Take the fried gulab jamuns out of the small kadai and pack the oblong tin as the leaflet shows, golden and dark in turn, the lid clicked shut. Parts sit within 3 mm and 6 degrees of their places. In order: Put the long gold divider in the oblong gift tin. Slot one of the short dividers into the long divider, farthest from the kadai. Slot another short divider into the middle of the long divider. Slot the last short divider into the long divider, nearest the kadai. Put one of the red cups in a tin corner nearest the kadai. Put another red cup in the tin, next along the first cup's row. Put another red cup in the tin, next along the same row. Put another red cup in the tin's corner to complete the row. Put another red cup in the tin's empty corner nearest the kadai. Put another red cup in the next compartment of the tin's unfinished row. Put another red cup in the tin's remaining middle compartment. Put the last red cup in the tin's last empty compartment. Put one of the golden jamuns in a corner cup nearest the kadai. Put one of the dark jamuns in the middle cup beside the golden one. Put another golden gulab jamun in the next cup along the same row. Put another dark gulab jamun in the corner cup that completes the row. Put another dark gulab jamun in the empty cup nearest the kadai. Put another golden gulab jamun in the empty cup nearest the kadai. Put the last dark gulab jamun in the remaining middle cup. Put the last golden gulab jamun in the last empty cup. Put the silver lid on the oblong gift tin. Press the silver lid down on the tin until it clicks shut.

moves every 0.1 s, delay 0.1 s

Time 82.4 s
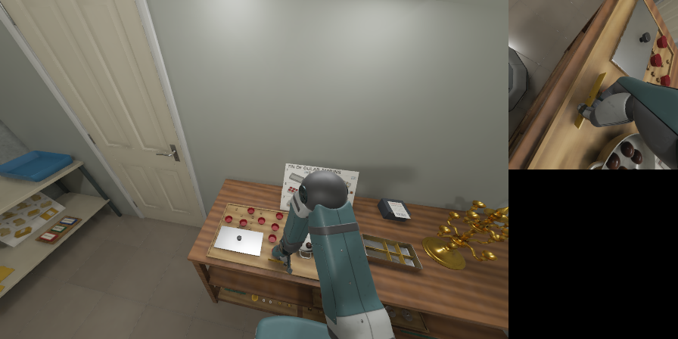C539 R543715340551586497425547547000t536551618i520547621m506540564e542569315

Rt487504499i501500500
Rt488505499
Rt490506498i501498499
Rt492506498
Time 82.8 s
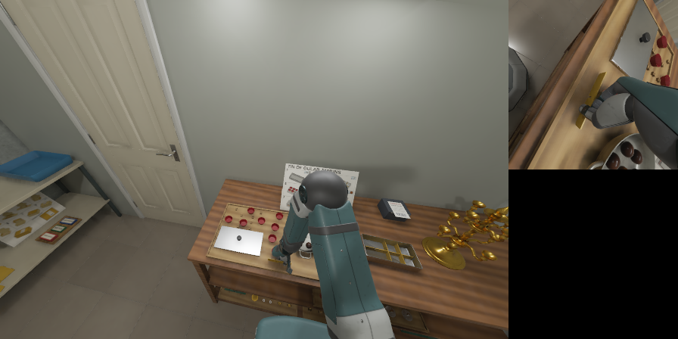C539 R543715340551586497425547547000t534552618i521548622m506540564e542569315

Rt493507497i500496498
Rt495506498i500495498
hold
hold
hold
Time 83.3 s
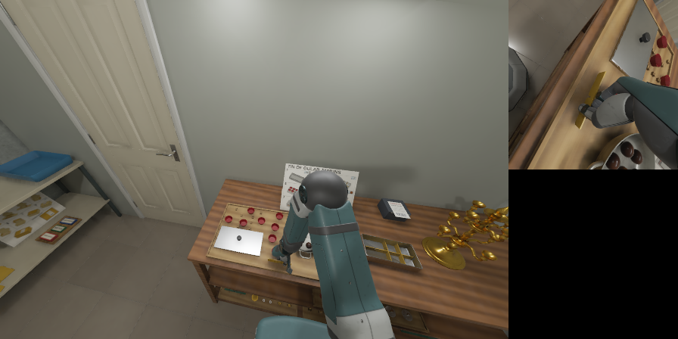C539 R543715340551586497425547547000t536552618i522548622m506540564e542569315

hold
R501500500
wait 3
R500499500
R500497500
R500490500
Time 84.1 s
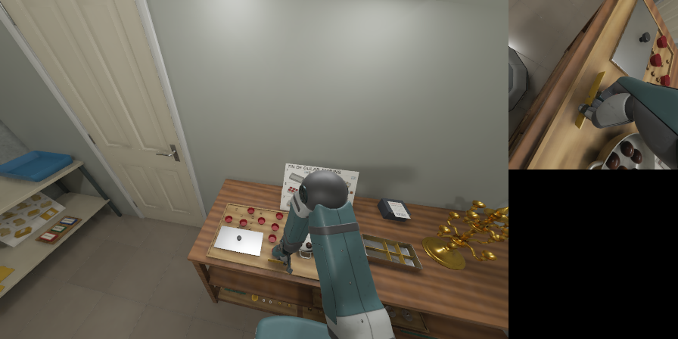C539 R543715340551586497425547547000t536551618i522548622m506540564e542569314

R501482500
R502471500500501500500
R506462501500503500500
R522461502499510501500
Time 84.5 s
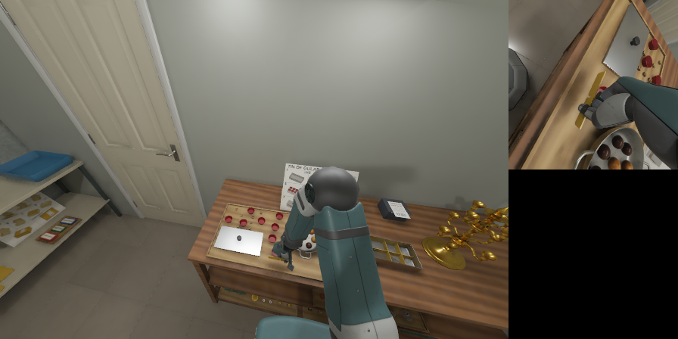C539 R544705340551586496426547548000t536551618i522548622m506540564e543563309

R542466503498518501500
R560479505497526502500
R570492506497530502500
R575499506498532502500
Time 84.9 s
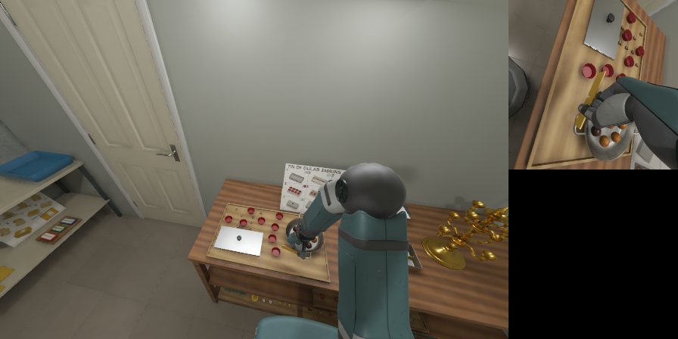C539 R562693342546587480441547566000t536551618i522548622m506540564e553553300

R577501505498531502500
R578500504498530502500
R578500504498530503500
R577501504499529502500
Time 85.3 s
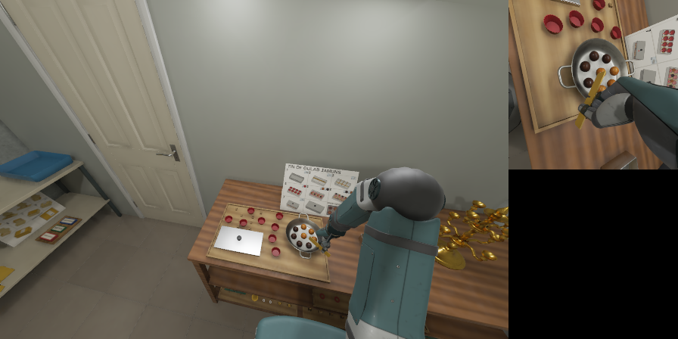C539 R592693343528587460474547584000t536551618i522548622m506540564e570556300

R577501503499527502500
R577501503499525502500
R577501503499524502500
R576501502499523502500
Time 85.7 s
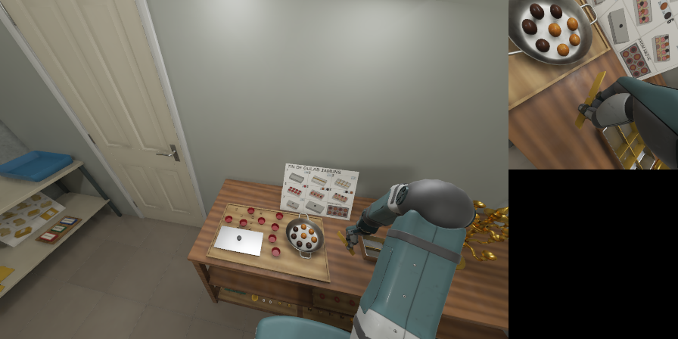C539 R622693345507587451506549587000t536552618i522548622m506540564e587563300

R574503502500522502500
R567509502500520502500
R557516501500516502500
R543519501500512501500
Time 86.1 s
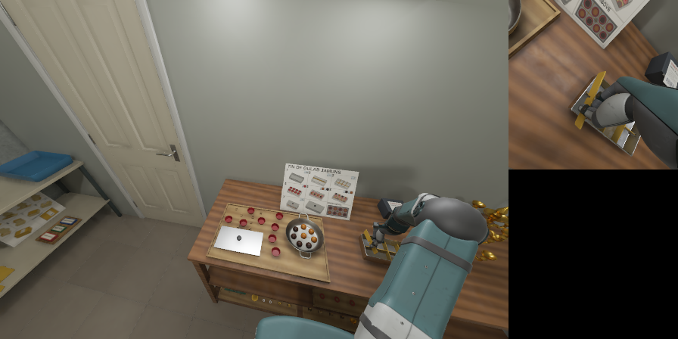C539 R650695346489586450530551581000t536552618i522548622m506540564e602575300

R531518501500508500500
R517511500501504500500
hold
hold
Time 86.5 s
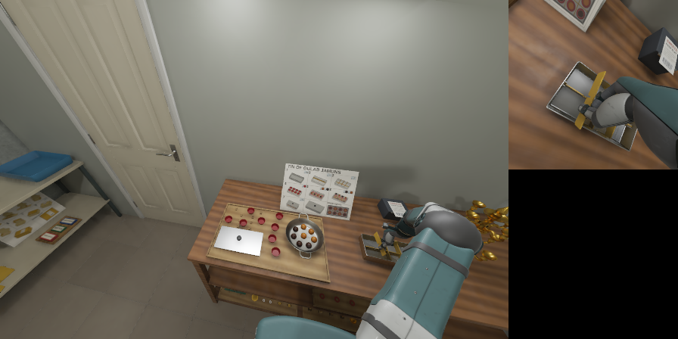C539 R661701346483586452537551577000t536552618i522548622m506540564e610587300

hold
R501507501500502500500
R502512502501505500500
R502515502
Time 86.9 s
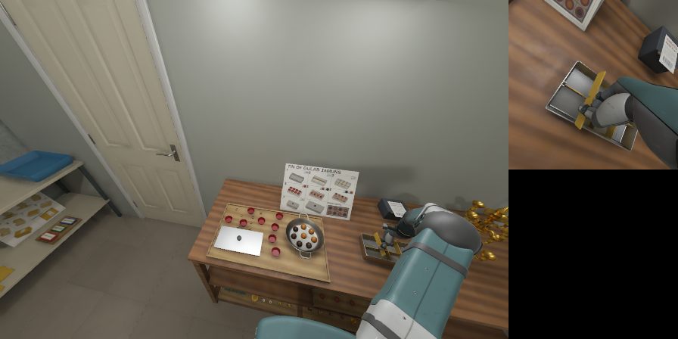C539 R661703346482586452539551577000t536552618i522548622m506540564e611588300

R500515501
R499516500500500500500
R500516500
R500516500
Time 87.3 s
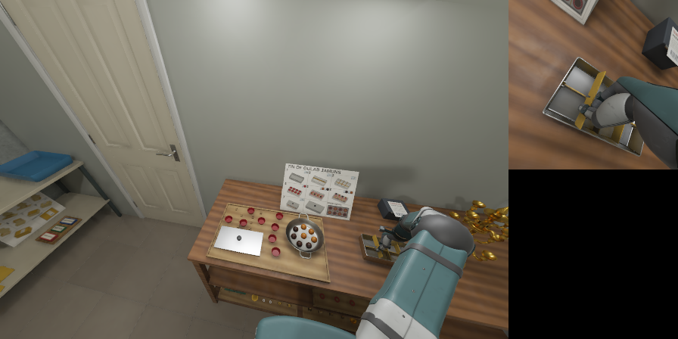C539 R661709347481586453541551576000t536552618i522548622m506540564e612592302

R500515500
R500513499
R501511499
R501507500
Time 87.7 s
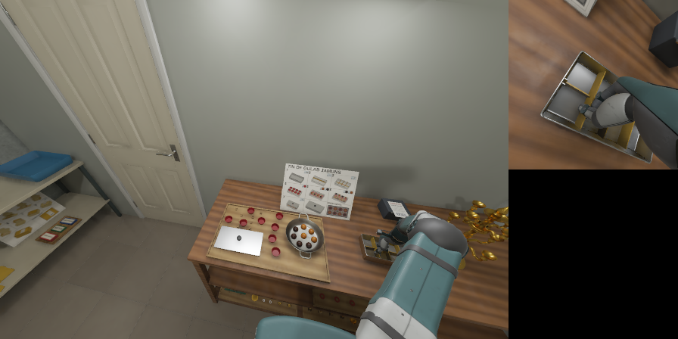C539 R661715347481586453541550576000t536552618i522548622m506540564e613597302

hold
hold
Rt496500501i499501500
Rt511492501
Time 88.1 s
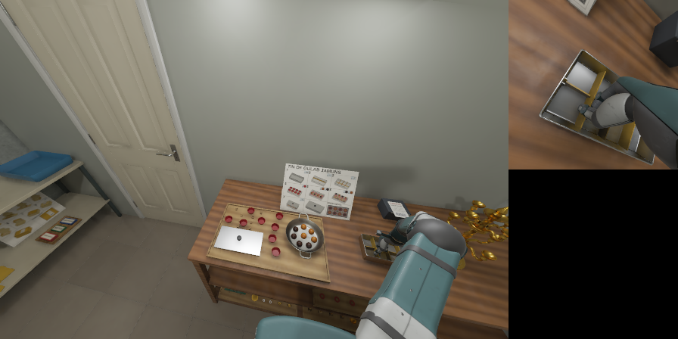C539 R661716347481587454541550576000t536551619i521546621m506540564e614598303

Rt511489502i498502500
Rt511488502i498504500
Rt510498498i499507501
Rt509505495i500510503
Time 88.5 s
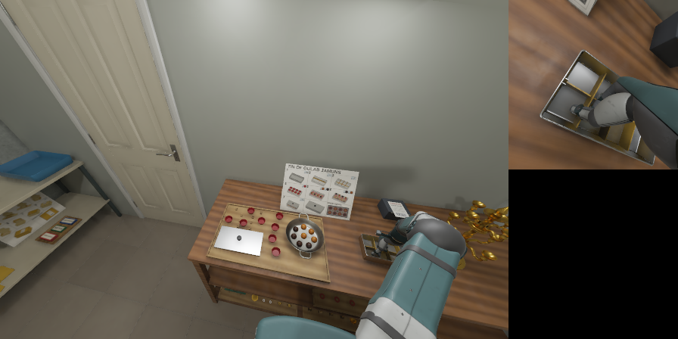C539 R661716347481587454541550576000t547540621i519544619m506540564e614598303

Rt509508494i502512505
Rt505506496
Ri503509505
Ri503507504
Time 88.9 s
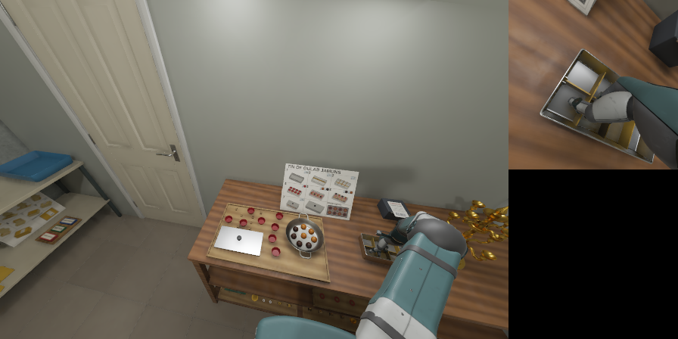C539 R661716347481587454541550576000t557547615i520548621m506540564e614598303

Ri503505503
R500503500499500501500i502502502
R499502500i500500499
Ri498498498
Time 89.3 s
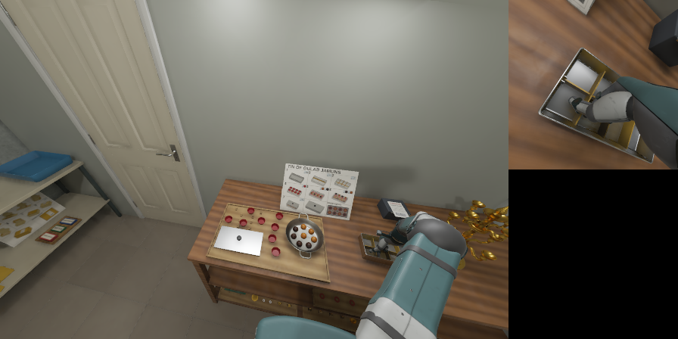C539 R662716347481587454542550576000t557548615i522549623m506540564e614598303

R500501500i498501499
R501501499i499501499
R503497499i499503500
R504492498i499504500
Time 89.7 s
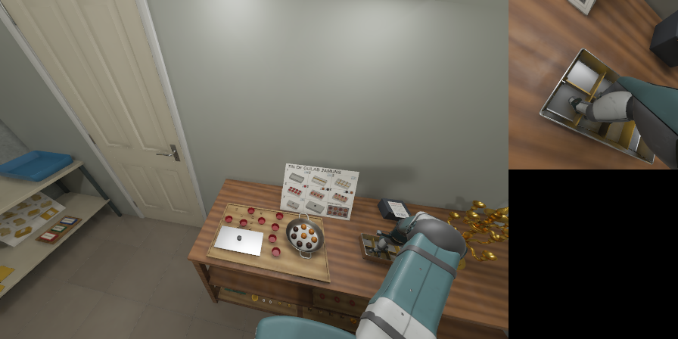C539 R662716347481586453541550576000t557548615i520546620m506540564e614598303

R503484498500501500500i500504501
R501478499t497500501i501500501
R500480500t495500502i501498501
R500486500t495499502
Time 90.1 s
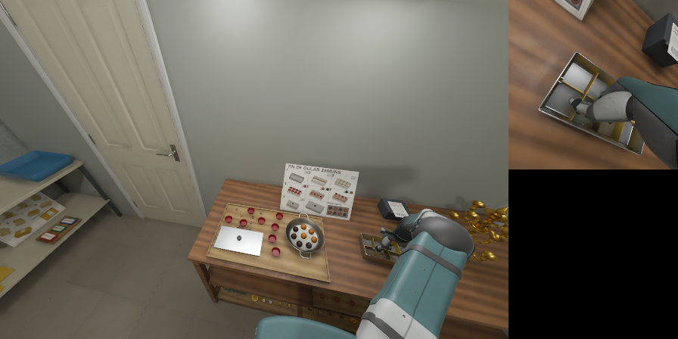C539 R663709346481587454542550576000t556548615i520550621m506540564e613594301

R500493500t496499502
R499497501
hold
Rt499500500
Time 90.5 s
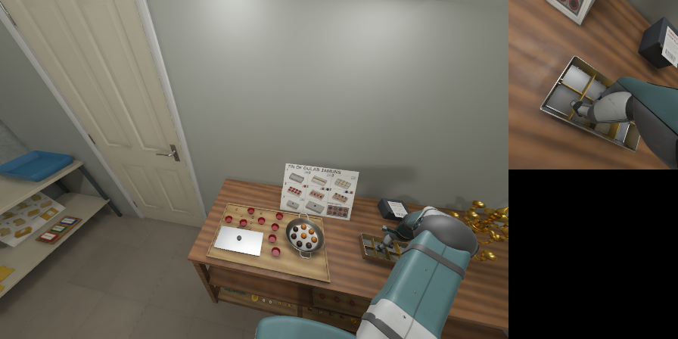C539 R662706347480586454542550576000t551547617i521548622m506540564e612591301

Rt495498502i499503501m500501504
R494493502500499500500t470486507i496514504m501502509
R486483505501498499500t470484507i496514504
R473478510502497498500
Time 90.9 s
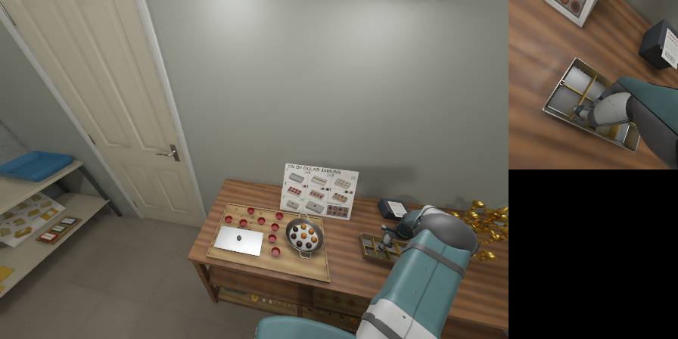C539 R660704347481586454541550576000t535540623i519555624m506541570e611590301

R460480515503495497500t490494501i498504501m500502503
R449486520505493496500t493499500i499501500
R441494523506492496500i499500500
R437498524506492497500
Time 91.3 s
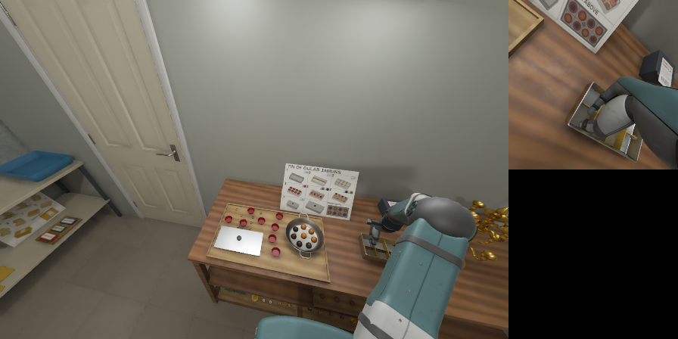C539 R643697354489590458537543582006t517531625i516562626m507543574e602578302

R436500524506491497500t499500500
R436500524506490497500
R435500525507490498500
R435499525507490498500
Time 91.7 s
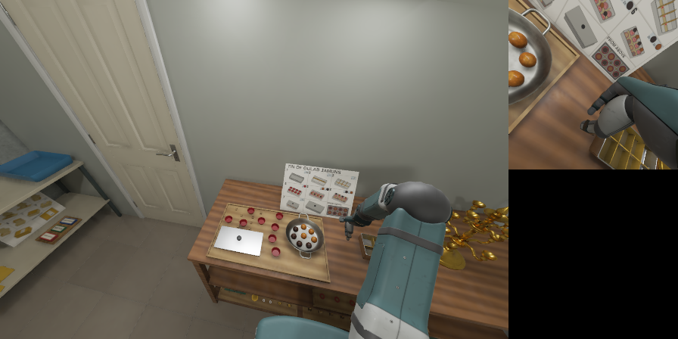C539 R617697364499594465527534590006t515532625i516562626m507543574e588570306

R435499525507490499500
R435500525508490499500
R435500525508490500500
R435500524508490500500
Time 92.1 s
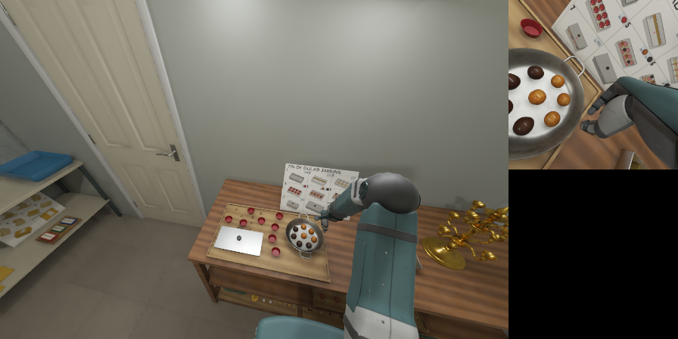C539 R591697375506597476513523596006t515532625i516562626m507543574e575567310

R435500524508490501500
R435500524508490501500
R435500525508491502500
R435500525508491502500
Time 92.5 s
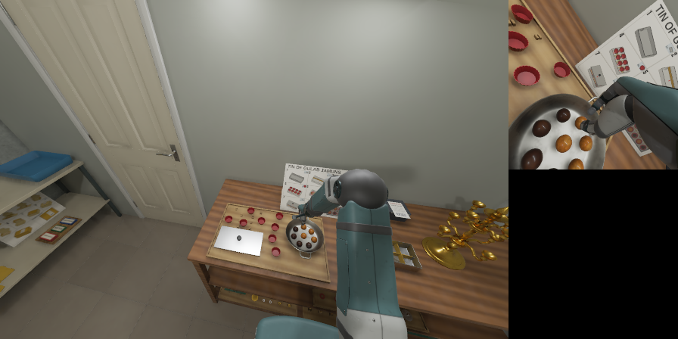C539 R565697385508599488499512599006t515532625i516562626m507543574e562568314

R435500524508491502500
R435500524508492503500
R435501524507492503500
R436501524507492504500
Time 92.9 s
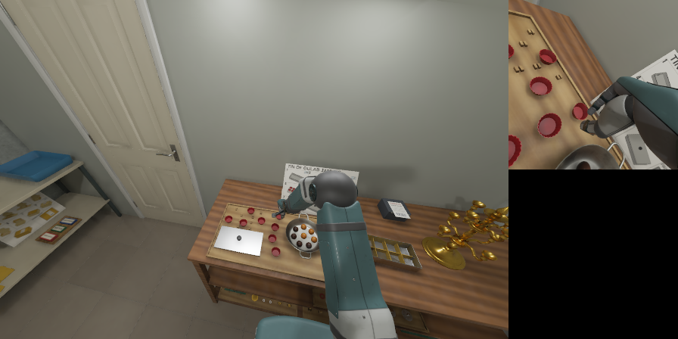C539 R538697395505600500486501599006t515532625i516562626m507543574e549571317

R437501524507493504500
R442504522507494504500
R449509519506495504500
R460513515505496503500
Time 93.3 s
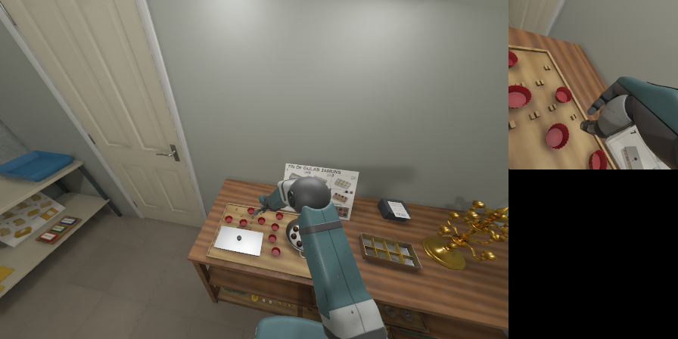C539 R514698405500600509476491597006t515532625i516562626m507543574e538578320

R469513512504497503500
R481510507
hold
hold
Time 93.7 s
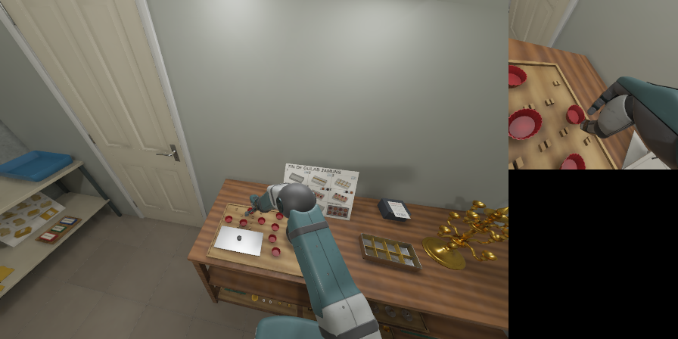C539 R503703409496599513473487595006t515532625i516562626m507543574e532586322

hold
R496509502500499500500
R491519504
R492524503500499500500
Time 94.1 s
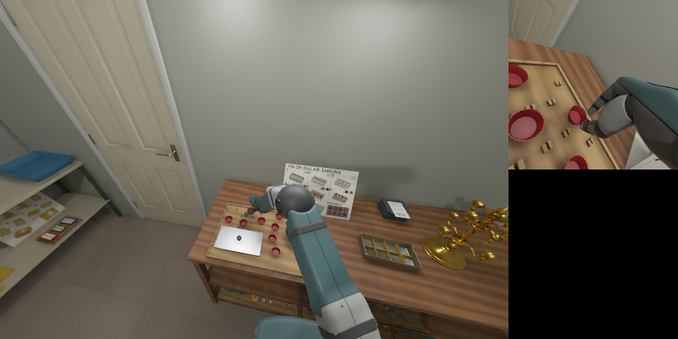C539 R501705410496599513472487595006t515532625i516562626m507543574e531588323

R496522501501499500500
R499518500
R500514500
R500508500
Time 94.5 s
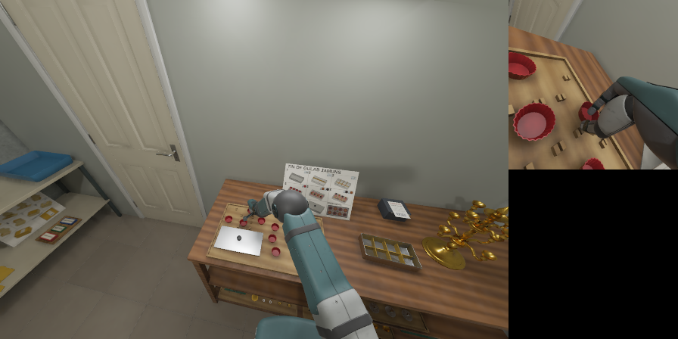C539 R500714411496599514471486595006t515532624i516562626m507543574e529596325

R501506499
Rt500498500
hold
Rt500503501i501494500
Rt500503501
Ri501494500
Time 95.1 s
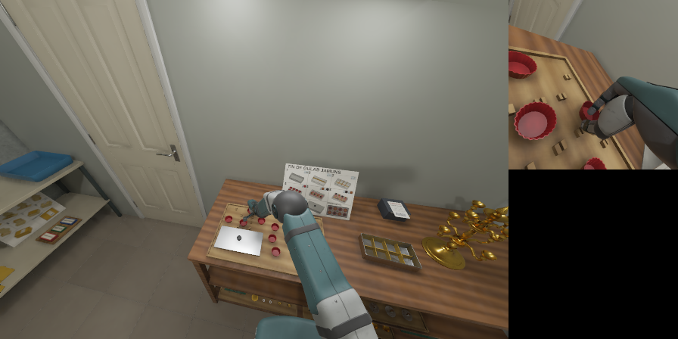C539 R499714411496599514472486595004t515533624i516561626m507543574e529597326

Rt500505500i501494500
Rt499505500i500494500
Rt499505500
R501499500t500499500
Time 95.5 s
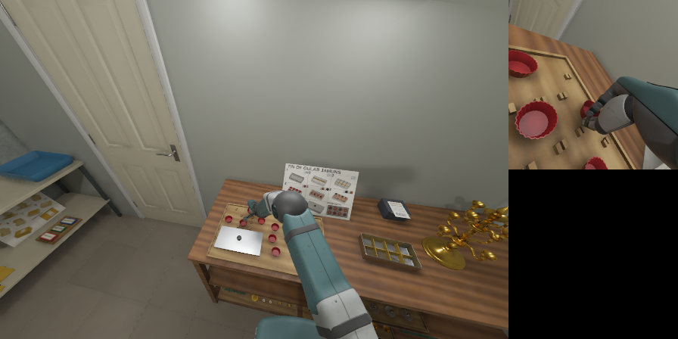C539 R500715411496599513471486595000t516540624i517554626m507543574e529597326

R501487499t500503498i501493498m500500498
R502473499m500500497
R507460498499501500500t501506498m500500497
R517455495499503500500m500500497
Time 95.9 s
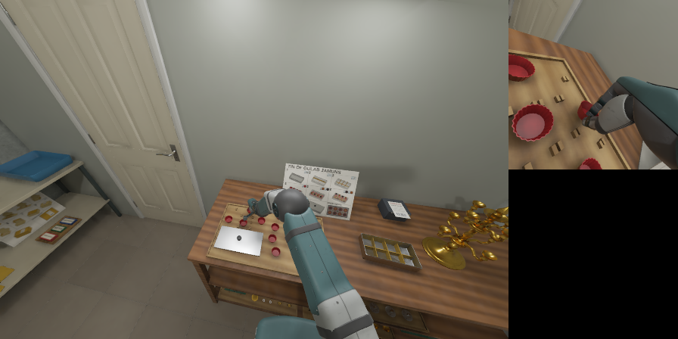C539 R500710410496599514472486595000t515539624i517551626m507543573e530593324

R535462489498505500500m500500497
R551474484497508499500m500500497
R560487481496510499500m500500497
R564495480496511499500
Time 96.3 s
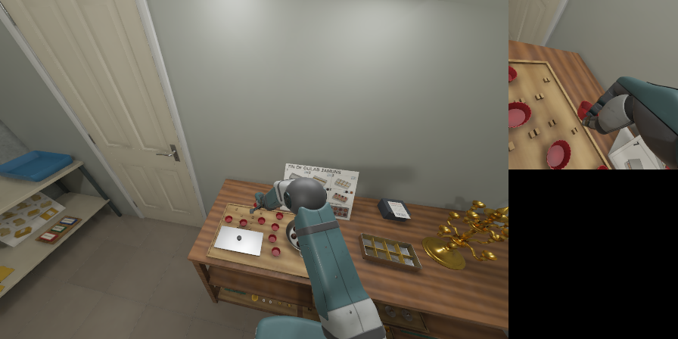C539 R513695406497599512478488597000t515539624i517551625m507544569e537577319

R566500480497511499500
R567500481497512499500
R568500480496512500500
R568500480496513500500
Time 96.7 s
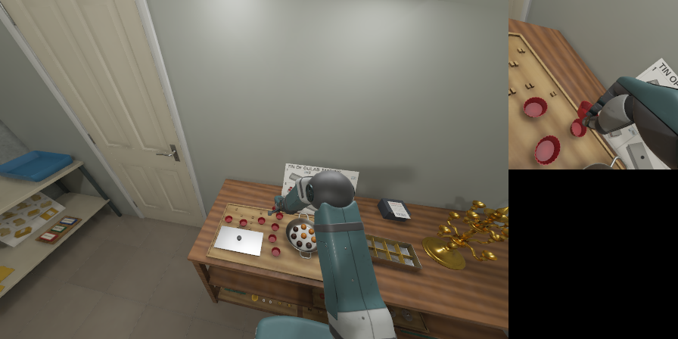C539 R540693398499600508494492600000t515539624i517551625m507544567e548570316

R568500480496513500500
R568501480496513500500
R568501479497513500500
R568500479497513500500
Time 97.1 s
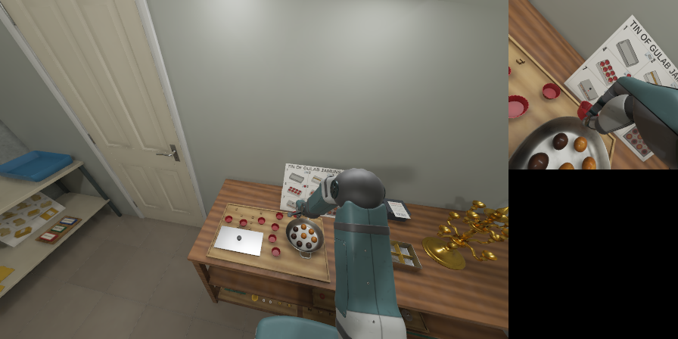C539 R567693389500600502513498599000t515539624i517551625m507544567e561567313

R568500479497514500500
R569500479497514501500
R569500479496514501500
R569500479496514501500
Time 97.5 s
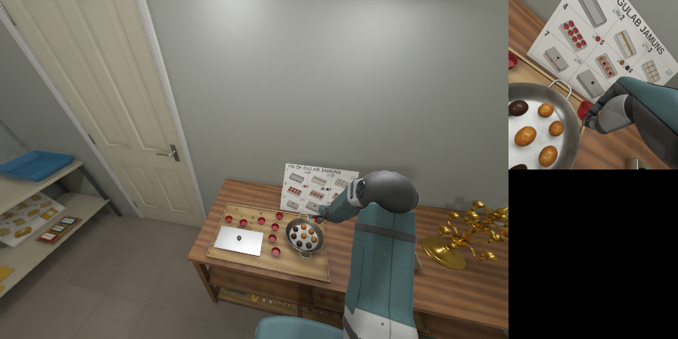C539 R594693381499600498533502594000t515539624i517551625m507544567e574566309

R568500478497513501500
R568500478497513501500
R568501478497513501500
R566502479498512501500
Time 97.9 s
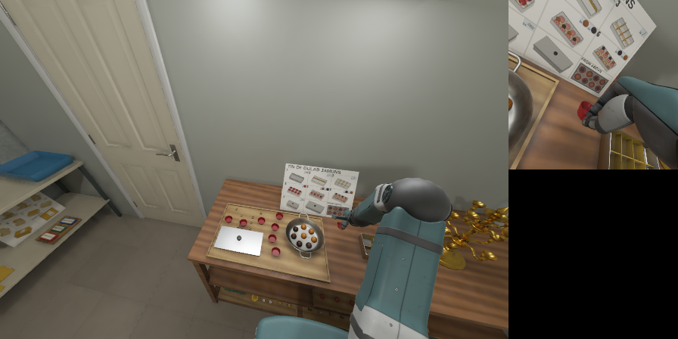C539 R621693372496600494551507586000t515539624i517551625m507544567e586567305

R559507480498511501500
R550512483498509501500
R539514487499507501500
R529513490499505500500
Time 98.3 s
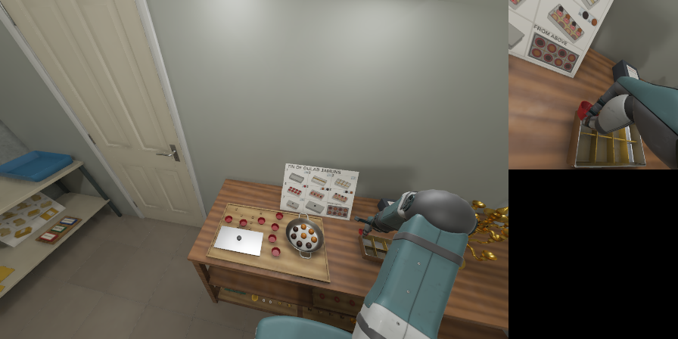C539 R645696365493599492564511576000t515539624i517551625m507544567e598573302

R516508493
R507503497
hold
hold
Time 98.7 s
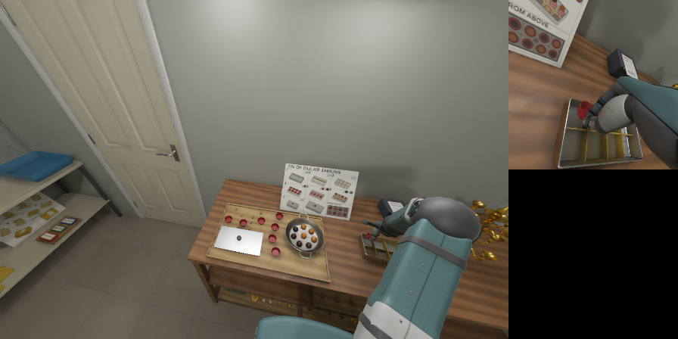C539 R653700362492599491567512573000t515539624i517551625m507544567e602577301

R500510499
R500520499500501500500
R501524500
R501522502
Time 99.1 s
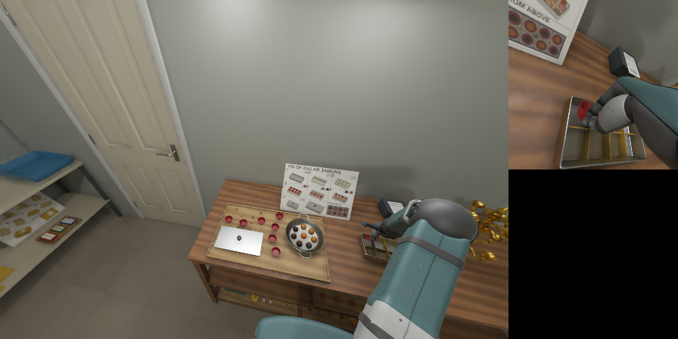C539 R653704362492599491567512573000t515539624i517551625m507544567e603579302

R500518502
R500513502
R500507501
hold
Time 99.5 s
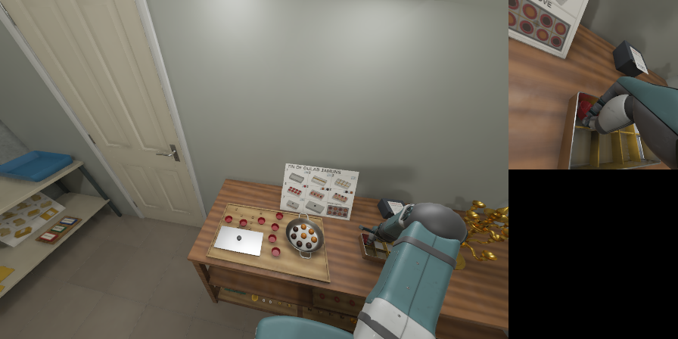C539 R653712362491599491567512573000t515539624i517551625m507544567e605586304

hold
Rt501505499i500497499
R500500500500500500500t500502500i500499500
Rt500499500i500501500
Rt500497499i500503500
